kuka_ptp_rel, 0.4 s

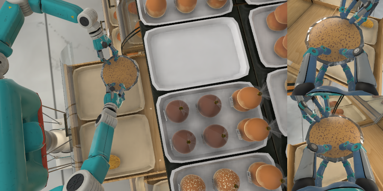R joints 109 11 -119 86 153 10 105, 456 173 256, 25 76 -59, 53 -62 -58, 35, tips 0 -20 120, 22 0 120, 0 28 124, -28 0 123. L joints 23 73 -27 105 -68 54 -96, 449 307 256, 28 -70 -66, -47 -69 54, 37, tips 0 22 121, 22 0 120, 0 -29 123, -27 0 123. Torso joints 678. Camera 530 -70 1310, 4 17 -98, 99 -17 1

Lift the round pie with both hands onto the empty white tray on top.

R: PTP_REL {A1 8.00, A2 2.88, A3 -1.12, A4 4.04, A5 -10.23, A6 -0.77, A7 16.54}
R: GRIP(20.2)
R: SET_thumb({thumb_x 0.0, thumb_y -1.0, thumb_z 1.0})
R: SET_index({index_x 1.0, index_y 0.0, index_z 1.1})
R: SET_ring({ring_x 1.1, ring_y 0.0, ring_z -0.1})
L: PTP_REL {A1 5.12, A2 2.56, A3 1.62, A4 1.15, A5 2.64, A6 4.22, A7 4.28}
L: GRIP(22.5)
L: SET_thumb({thumb_x -1.0, thumb_y 0.0, thumb_z 1.0})
L: SET_index({index_x 1.0, index_y -1.0, index_z 1.0})
L: SET_ring({ring_x 0.0, ring_y -1.0, ring_z -0.1})
SET_torso({t1 -2.0})
